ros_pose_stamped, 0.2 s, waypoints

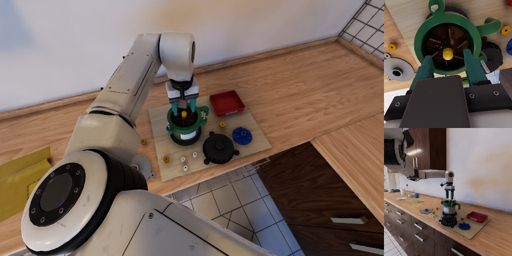R 843 124 180, 0 0 -100, 1 -100 0, 56. Base. Head -14 59. Camera 508 178 600, 50 -13 -86, -25 -97 0
pose: {position: {x: 0.8429, y: 0.1244, z: 0.1799}, orientation: {x: 1.000, y: 0.005, z: 0.001, w: 0.002}}
gripper: {position: 0.0561}
base: {forward: 0.0000, left: 0.0000, turn_left: 0.000}
head: {pan: -0.250, tilt: 1.026}

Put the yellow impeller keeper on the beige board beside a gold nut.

pose: {position: {x: 0.8431, y: 0.1246, z: 0.1575}, orientation: {x: 1.000, y: 0.005, z: 0.001, w: 0.001}}
gripper: {position: 0.0381}
base: {forward: -0.0005, left: -0.0003, turn_left: 0.000}
head: {pan: -0.248, tilt: 1.025}
